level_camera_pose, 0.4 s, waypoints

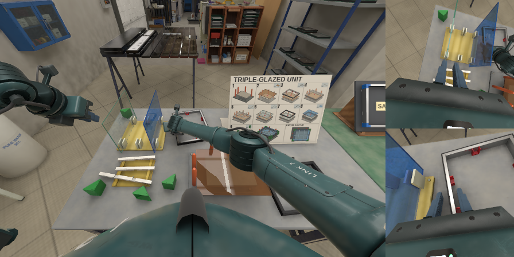R -98 531 546, -15 72 68, 98 1 21, 34. L -327 293 341, 1 84 55, 100 -1 0, 16. Base. Head 0 45. Camera 549, 0 71 71, 100 0 0
R476633387485572568598501521034 L418573335501584555600499500016 B500500500 E500500

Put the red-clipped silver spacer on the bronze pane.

R476633387485572568598501521007
